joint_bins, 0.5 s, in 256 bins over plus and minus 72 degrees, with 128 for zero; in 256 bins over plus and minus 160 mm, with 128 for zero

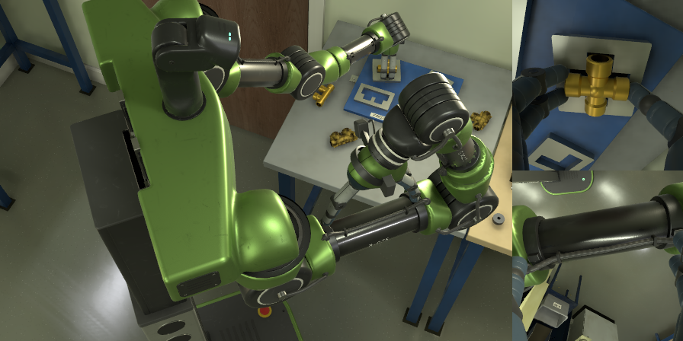R joints -3 76 130 -2 114 2, 271 -205 1539, 0 0 -100, 100 0 0, 126, tips 0 -75 146, 12 74 147, -12 74 147. L joints 20 42 38 -31 -54 -122, 695 488 919, 3 -4 -100, 42 91 -3, 51, tips 0 34 145, 12 -34 147, -12 -34 147. Torso joints 749. Base. Camera -28 -664 2531, 13 50 -85, 94 -33 -5

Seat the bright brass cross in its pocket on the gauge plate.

128 128 128 128 128 128 255 128 128 128 128 128 128 128 128 128 128 128 128 128 128 128 119 128 143 130 128 115 130 128 115 130 128 128 128 128
